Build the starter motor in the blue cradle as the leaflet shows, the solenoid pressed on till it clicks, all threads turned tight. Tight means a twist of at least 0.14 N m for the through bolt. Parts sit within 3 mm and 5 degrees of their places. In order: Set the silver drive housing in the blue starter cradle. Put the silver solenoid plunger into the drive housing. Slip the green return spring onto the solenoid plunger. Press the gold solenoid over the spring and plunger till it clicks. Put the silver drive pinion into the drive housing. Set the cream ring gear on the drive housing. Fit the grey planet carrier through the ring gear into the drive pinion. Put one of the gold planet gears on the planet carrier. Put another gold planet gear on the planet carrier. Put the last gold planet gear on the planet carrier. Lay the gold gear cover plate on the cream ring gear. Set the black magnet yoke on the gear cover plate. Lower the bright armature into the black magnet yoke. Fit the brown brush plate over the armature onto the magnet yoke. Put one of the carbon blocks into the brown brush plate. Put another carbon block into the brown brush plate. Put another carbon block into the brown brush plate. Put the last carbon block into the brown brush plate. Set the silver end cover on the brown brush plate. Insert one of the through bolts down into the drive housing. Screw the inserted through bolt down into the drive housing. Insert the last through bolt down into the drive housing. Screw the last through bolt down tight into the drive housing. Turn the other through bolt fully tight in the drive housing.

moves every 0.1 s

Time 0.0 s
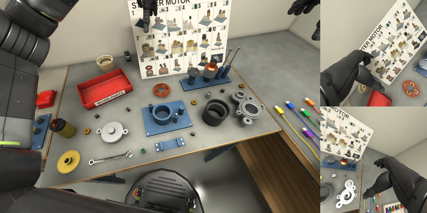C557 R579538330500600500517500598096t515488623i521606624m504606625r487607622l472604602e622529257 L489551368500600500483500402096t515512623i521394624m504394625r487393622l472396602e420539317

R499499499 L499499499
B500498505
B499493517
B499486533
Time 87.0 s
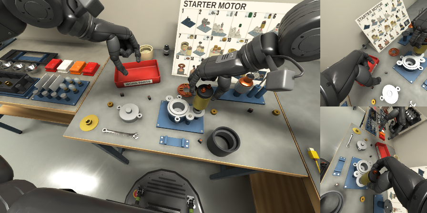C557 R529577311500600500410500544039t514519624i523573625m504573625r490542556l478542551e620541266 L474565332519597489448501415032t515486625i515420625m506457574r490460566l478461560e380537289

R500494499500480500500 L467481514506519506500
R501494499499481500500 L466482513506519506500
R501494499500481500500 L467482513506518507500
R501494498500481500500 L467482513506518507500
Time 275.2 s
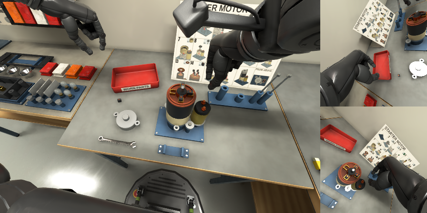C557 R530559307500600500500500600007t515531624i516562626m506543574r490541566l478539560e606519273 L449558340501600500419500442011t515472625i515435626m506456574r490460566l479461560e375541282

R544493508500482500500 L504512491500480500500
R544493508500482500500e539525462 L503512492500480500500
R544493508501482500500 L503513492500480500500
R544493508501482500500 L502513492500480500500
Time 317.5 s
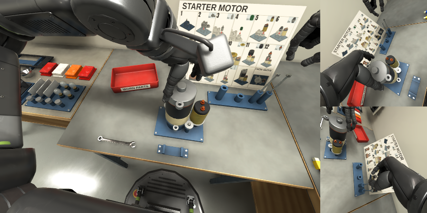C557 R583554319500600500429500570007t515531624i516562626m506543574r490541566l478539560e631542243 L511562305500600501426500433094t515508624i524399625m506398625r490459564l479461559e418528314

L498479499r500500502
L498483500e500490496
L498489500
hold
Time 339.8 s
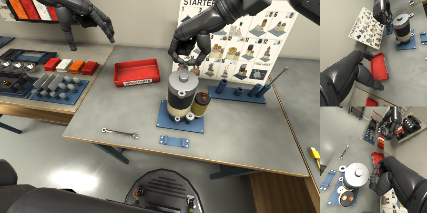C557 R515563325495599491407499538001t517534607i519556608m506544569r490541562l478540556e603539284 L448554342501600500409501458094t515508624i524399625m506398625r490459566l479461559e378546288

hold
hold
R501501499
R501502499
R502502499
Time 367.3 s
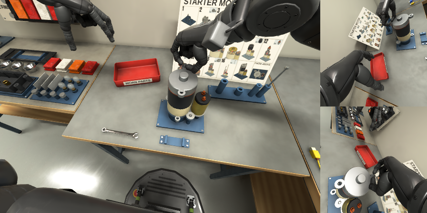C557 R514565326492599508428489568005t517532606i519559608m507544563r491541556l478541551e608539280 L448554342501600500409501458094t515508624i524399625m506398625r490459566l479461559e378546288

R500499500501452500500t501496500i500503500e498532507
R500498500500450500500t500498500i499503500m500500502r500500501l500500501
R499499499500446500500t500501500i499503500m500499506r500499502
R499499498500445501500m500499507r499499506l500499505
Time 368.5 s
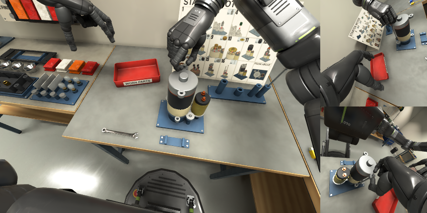C557 R514565325491599492427488433008t517531607i518563608m507544574r490540565l479539559e581551297 L448554341501600500409501458094t515508624i524399625m506398625r490459566l479461559e378546288

R500499499500497500500t500505500i500494500e497493501
R500499499500491500500e491491503
R500499499500489500500
R500500499500491500500t501498500i501494500
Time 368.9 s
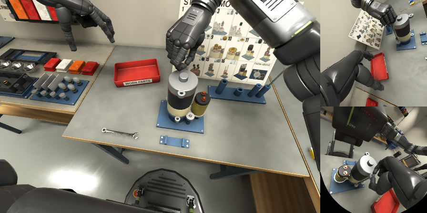C557 R514565325492599490435487425002t517534607i518558609m507544574r490540566l479539559e579549298 L448554342501600500409501458094t515508624i524399625m506398625r490459566l479461559e378546288

Ri500499499
R501500498501501500500t501501498i501496497m499500499l500500499
R502500499501515500500t500504498m500500497r500501498l500500498
R503499500500536500500t500505498i501495498r500500497e538504486
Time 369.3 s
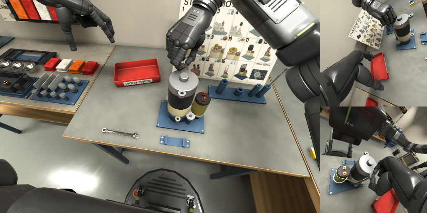C557 R514565325491599492426488433001t518534606i519556608m506544572r490540565l479539558e580549297 L448554342501600500409501458094t515508624i524399625m506398625r490459566l479461559e378546288

R503499500500552500500i501494498m500500497l501500497
R503499499500558500500t501505498i501493497m500500497r500500497
R502499499500558501500t501505498i501492496m500500497r500500497l501501498e549493469
R502499499500555501500t501506497m500500497l500501498
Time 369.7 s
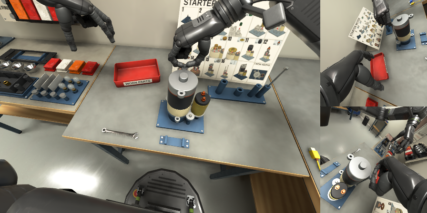C557 R514565326489599501401489506001t517534606i518556608m507544569r490540561l479540555e600549287 L448554342501600500409501458094t515508624i524399625m506398625r490459566l479461559e378546288

R502499498500552501500t501507497i502491495m500500497r500500497l500500498
R502500498500549501500m500500497l500500498
R501500498500548501500t502508496i502490494m500500497r500501498l500501498
R501500498500548500500
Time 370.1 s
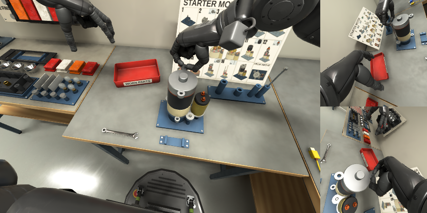C557 R515566326491599508428488568001t517534606i518556608m507544565r490540559l479540553e609540279 L448554342501600500409501458094t515508624i524399625m506398625r490459566l479461559e378546288

R501500497501548500500m500501498r500501498l500501498e486482508
R500499498501540500500e481491514
R500499499501522500500
Rm500500499r499501499l500501499
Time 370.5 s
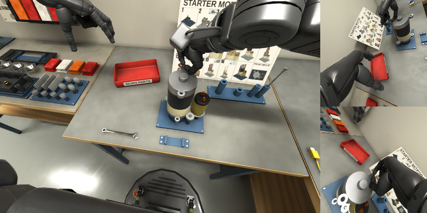C557 R515566326495599511464488592001t517534606i518556608m507545563r490541557l478541551e604535282 L448554342501600500409501458094t515508624i524399625m506398625r490459566l479461559e378546288

Rt502506497i502492495
Rt501503499i501494497m500500501l500500501
Rt501502499i501496498r500500501
Rt500501500i500499499m500500501l500500501
R499500499500496500500t500499500i500501500m500500499r501500500l500500499
R499500499500481500500r500500499
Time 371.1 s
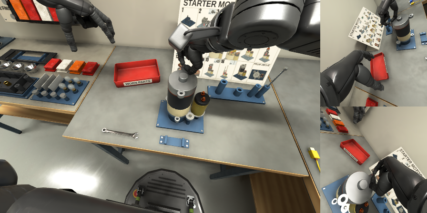C557 R515566326496599512464488592002t517534606i519556608m507545564r490542557l478541552e603535282 L448554342501600500409501458094t515508624i524399625m506398625r490459566l479461559e378546288

R500500499499463500500t501498500i500502500
R501500500500454500500t501497500i500503500
R501499500500452501500t500495501i499504500
R500499500500452501500t500497500i499504500m500500502r500500502l501500501
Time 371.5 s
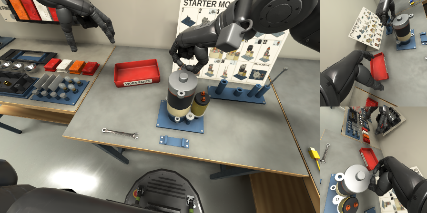C557 R514566326491599506419489557006t517531606i518560608m507545563r490541556l478541551e608544281 L448554342501600500409501458094t515508624i524399625m506398625r490459566l479461559e378546288

R499499500501449500500i499504500m500499502
R499499499501448500500t500502500i500502500m500499506r500499504l501498503
R499499498500446500500m500499507l500498504
R499499498500445501500i500500499m500499507r500499506l500499503
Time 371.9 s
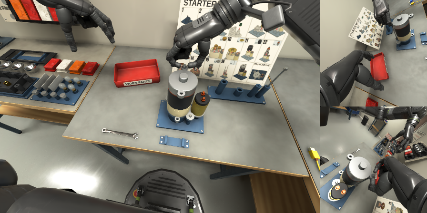C557 R514566326489599498401489488008t517531606i518563608m507544568r490541560l478540554e598552289 L448554342501600500409501458094t515508624i524399625m506398625r490459566l479461559e378546288

R499499498500445501500m500500505l500500502
R500499498500453500500r500500504l501500502e454493521
R500499497501472499500m500500502r500500502
R501499498501491499500l500500502
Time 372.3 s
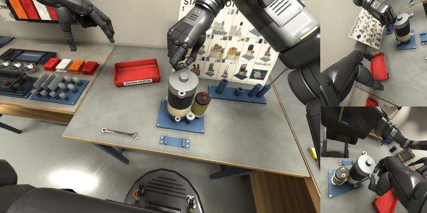C557 R513565325491599491427487433007t517531606i518563608m507543573r490540565l479539557e582550297 L448554341501600500409501458094t515508624i524399625m506398625r490459566l479461559e378546287

Rr500500501l500500502
hold
R501499499500500500500t500501500i500499500l501500502
R500499499500495500500t500505500i500495500e495495501
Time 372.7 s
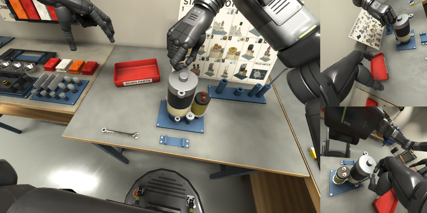C557 R514565325491599491427488432007t517531606i518563608m507543574r490540566l479539559e581550297 L448554341501600500409501458094t515508624i524399625m506398625r490459566l479461559e378546288

R501499498500490500500e490493503
R501499498500490500500i500495500
R501499498500493500500t501498500i501495500
Ri500497500
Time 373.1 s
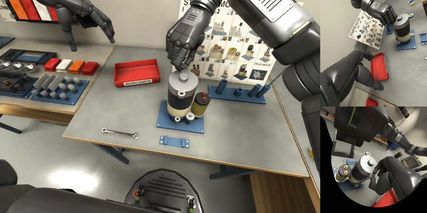C557 R514565325492599490435487425001t517534607i518558608m507543574r490540566l479539559e578549298 L448554342501600500409501458094t515508624i524399625m506398625r490459566l479461559e378546288

R500500498501503500500t501501498i501498498
R501500500501521500500t500504497i500497497m500500498r500500497l500500498
R503500500500542500500t500506497i501496497m500500497e544505483
R503499499500554500500t500503499i501497499m500500497r500500497l500500497
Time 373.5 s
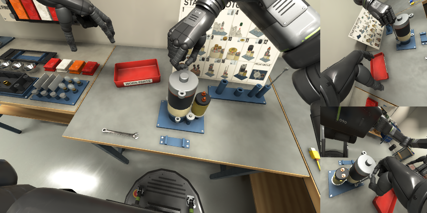C557 R514566325490599493417488445001t517534605i519557607m507543572r490540564l479539558e587550295 L448554342501600500409501458094t515508624i524399625m506398625r490459566l479461559e378546288

R503499499500558500500t501503499i501496499m500500497r500500497
R502499498500557501500t502504499i501495498m500500497r500500497l500500498e546491470
R502499498500555501500t502505498i501494497m500500497l500500498
R502499498500552501500t502506498i501493497m500500497r500501498l500501498
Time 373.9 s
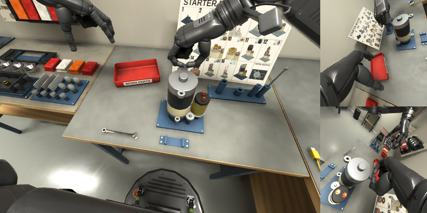C557 R514565326489599502403489521001t517535606i519557607m507543569r490540561l479540555e605546283 L448554342501600500409501458094t515508624i524399625m506398625r490459566l479461559e378546288

R501499498501549501500r500501498l500501498
R501499497501548500500t502507497i501492496m500501498
R501500497500547500500t502508497m500501498r500501498l500501498
R501500497500548500500t502509496i501491495m500501498e482486512
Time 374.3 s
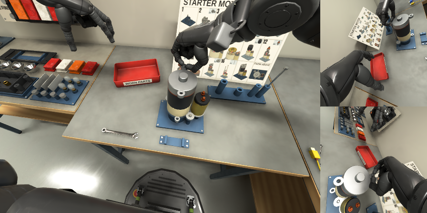C557 R515565326492599508431488572001t517535606i519557608m507544566r490541559l478541554e608535279 L448554342501600500409501458094t515508624i524399625m506398625r490459566l479461559e378546288

R500499498501535500500
R500499499501517500500t503509496i502490495m500501498r500501498l500501499
R500499499
Rt503506498i501494497
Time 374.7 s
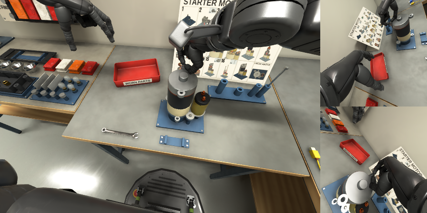C557 R515565326496599511465488593001t517534606i520556608m507545564r490542557l478542552e603534282 L448554342501600500409501458094t515508624i524399625m506398625r490459566l479461559e378546288

R499499499500500500500t502504498i500496497m500499502r499500501l501499501
Rt501503499i500497498m500499502r500500501
R499500498500499500500t501501500i501499500m500500501l500500501
R499500498500492500500t500499500i500501500m500501499r500500499l500501499
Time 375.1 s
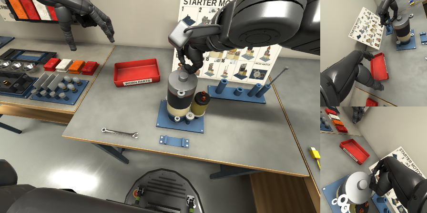C557 R515565326495599511465488593001t516534606i519556608m507544565r490542557l478541553e603534282 L448554342501600500409501458094t515508624i524399625m506398625r490459566l479461559e378546288

R499500499500475500500i500502500r500500499
R500500500500460499500t500498500i500502500l500500499
R502500500500453500500t500497500i500503500
R501500501500452500500t500496500i500503500
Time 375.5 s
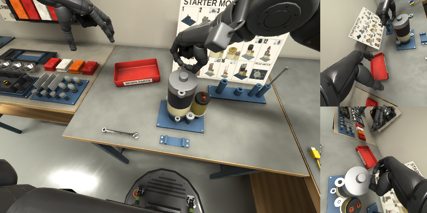C557 R514565325492599508426489566005t517532606i519559608m507545564r490542557l478542551e608541280 L448554342501600500409501458094t515508624i524399625m506398625r490459566l479461559e378546288

R500499501500451501500t500496500
R499499500500449501500i500502500l500500501
R499499498500447501500t501500500i500502500m500499502r500500502
R499499498501446500500t500502500i499502500m500499505r500498503l501498503
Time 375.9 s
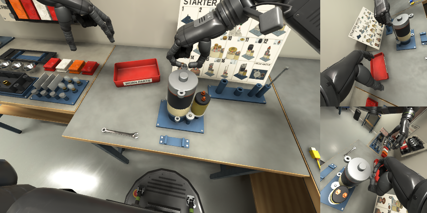C557 R514565325488599499401488501010t517529606i519562608m507545564r490542557l478542552e601551287 L448554342501600500409501458094t515508624i524399625m506398625r490459566l479461559e378546288

R499499498501445500500t501503500m500500506r500499506l501498505
R499499498500445500500t500502500m500500506r500499504e447495526
R500499498500459500500m499499505l500500503
R501499498500479500500r500500502l500500502
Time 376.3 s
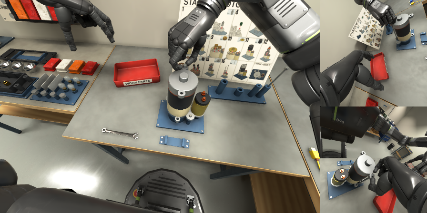C557 R513565325490599492424487436007t517531606i518563608m507544572r490541562l478540557e583551296 L448554342501600500409501458094t515508624i524399625m506398625r490459566l479461559e378546287

Rm500499502
Rr500500502
Rm500500501r500500502l500500501
R500499499501499499500t500503500i500496499r500500502l501499502
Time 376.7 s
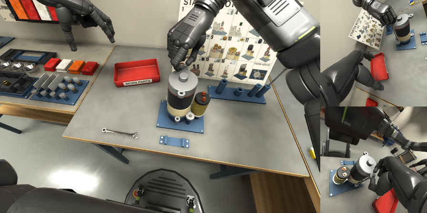C557 R514566325491599491428487432007t517532606i518563608m506543574r490540564l478540558e581551297 L448554342501600500409501458094t515508624i524399625m506398625r490459566l479461559e378546288

R500499498501494499500t500505500i500494500e494493502
R500499498500490500500
R500499498500490500500t500498500i500495500
R500499498500494500500i501494500
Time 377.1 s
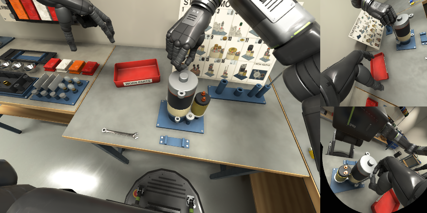C557 R514565325492599491435488425002t517534607i518558609m506543574r490540566l479539560e578549298 L448554342501600500409501458094t515508624i524399625m506398625r490459566l479461559e378546288

R500499498500499500500t501500499i501497498l500500499
R502499499500508500500t501504498i501497497m500500498r500500498l500500498
R503500500500528500500t501505498i501497497m500500497r500500497l500500497e531503489
R503500500500546500500t500506498i500495498m500500497
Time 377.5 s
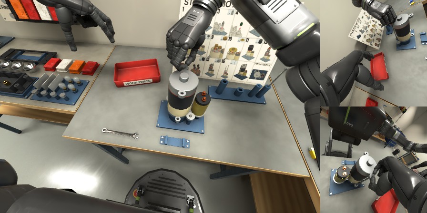C557 R514565325491599492425488435001t518534606i519556607m506543572r490540564l479539558e583549296 L448554342501600500409501458094t515508624i524399625m506398625r490459566l479461559e378546288

R503499499500556500500i501494497m500500497r500500497l501500497
R503499499501558501500t501506498i501493497m500500497r500500497e551496470
R502499499501557501500t502506497i502492496m500500497l501501498
R502499499500554501500t502507497m500500497r499500497l500501498
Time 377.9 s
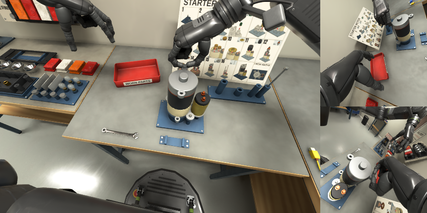C557 R514566326489599501401489507000t517534606i519556608m506543569r491540561l479539555e603548285 L448554342501600500409501458094t515508624i524399625m506398625r490459566l479461559e378546288

R502499498500551501500i501491495m500500497
R501499497500548501500t502508496m500500497r500501498l500500498e513471484
R501500497501548501500
R501500497501548500500i502490495m500501498r500501498l500501498e490480504
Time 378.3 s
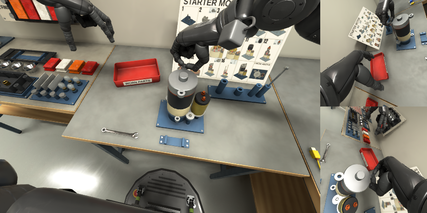C557 R515565326491599508429488569000t516535606i518556608m506543565r490541559l479540553e608537278 L448554341501600500409501458094t515508624i524399625m506398625r490459566l479461559e378546288

R501499498500545500500e479491515
R500499498500530501500
R500499498501513500500m500501499r500501499l500501499
hold
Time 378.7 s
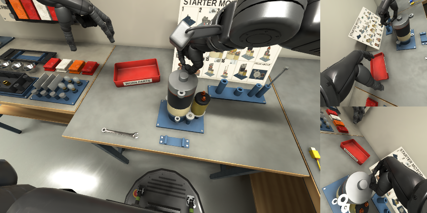C557 R515565326495599511465488593001t516534606i518556609m506544564r490541557l478541552e603534282 L448554342501600500409501458094t515508624i524399625m506398625r490459566l479461559e378546288

hold
R500499499500499500500t502506497i501493496
R500499499500495500500t501502499i501498499
R500500499500479500500t500499500i500501500
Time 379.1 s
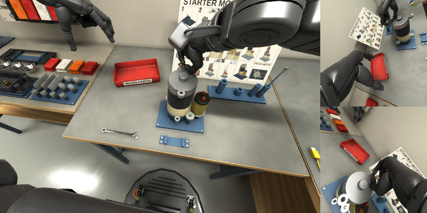C557 R515565326496599511462488592001t516534606i518556609m506545563r490542556l478542551e603534282 L448554342501600500409501458094t515508624i524399625m506398625r490459566l479461559e378546288

R499500499499462500500t500498500
R500500499500453500500t500497500i499502500
R501499500500452501500t500497500i500502499
R501499500500451501500t500495501i500504500
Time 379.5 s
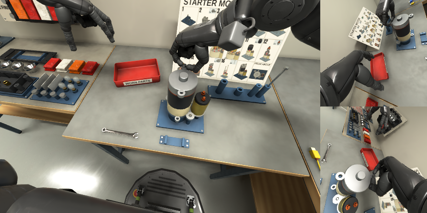C557 R514565325492599507422489562004t516532606i518558609m506545563r490542556l478542551e608544281 L448554342501600500409501458094t515508624i524399625m506398625r490459566l479461559e378546288

R500499500500450501500t500497500
R499499499501447501500t501500500i499504500m500499505r500498503l500499501
R499499498501446500500t501502500m500498507r500498506l501498505
R499499498501445500500m500498508r500500505l500499504
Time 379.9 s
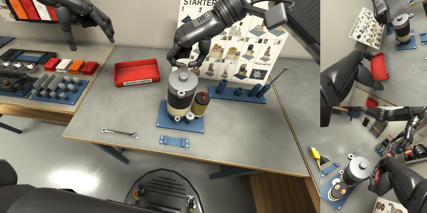C557 R514565325488599498402488486009t517530606i518563608m506544567r490540559l478540553e597552289 L448554342501600500409501458094t515508624i524399625m506398625r490459566l479461559e378546288

R499499498500445500500i500500499m500500506r500500503l500499503e449496526
R499499498500455500500t500501500m500500502r500500502l500500502
R500499498500475500500m500500502
Rm500500502r500500502l500500502
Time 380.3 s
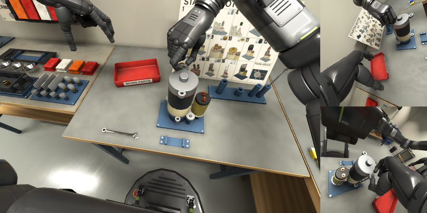C557 R513565325490599492425487435007t517531607i518563608m506543572r490540563l478540556e582551297 L448554341501600500409501458094t515508624i524399625m506398625r490459566l479461559e378546287

Rr500500502
Rm500501501l500500502
Rr500500502
Rt500502500i500498500l501499502
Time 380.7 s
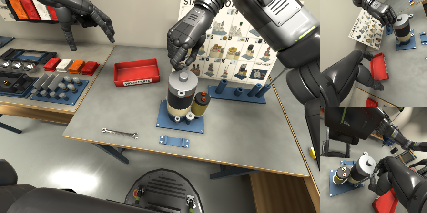C557 R514565325491599491427487432007t517531607i518563608m506543574r490540565l478540558e581551297 L448554341501600500409501458094t515508624i524399625m506398625r490459566l479461559e378546288

R500499498501495499500t500505500i500495500e496494501
R501499498501490500500
R501499498500489500500t500502500i500495500
R501500498500493500500t501498499i501495500
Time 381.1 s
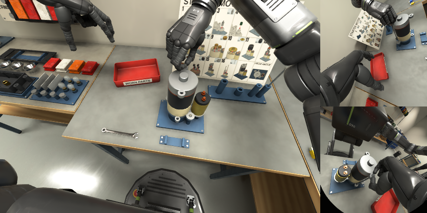C557 R514565324492599491435488425002t517534607i518558608m506544574r490540566l479539560e578549298 L448554341501600500409501458094t515508624i524399625m506398625r490459566l479461559e378546288

R500500498500498500500i501495500
R501500499500504500500t500500499i500499499
R502499500500523500500t500504498i500497497m500500499r500500499l500501499e524502491
R503499500500544500500t500506498i500497497m500500497r500500497l500500497
